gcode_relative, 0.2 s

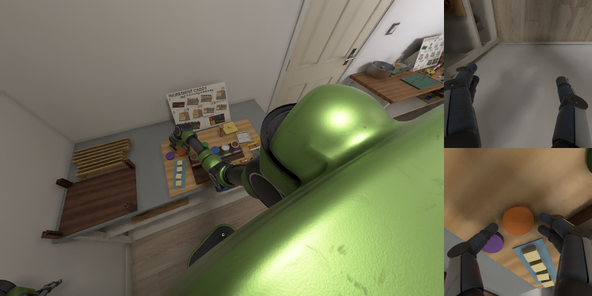R 671 -245 42, 0 0 -100, -86 -52 0, 67, tips 0 -43 145, 12 41 146, -12 41 146. L 407 530 84, 11 8 -99, -86 50 -6, 126, tips 0 75 145, 12 -74 147, -12 -74 147. Base. Head -45 55. Camera 85 -50 871, 40 -40 -82, -70 -71 0

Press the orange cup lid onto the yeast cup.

T1 G91 G1 X0.1 Y-0.1 Z-6.7 A0.0 B0.0 C0.0 S67.2
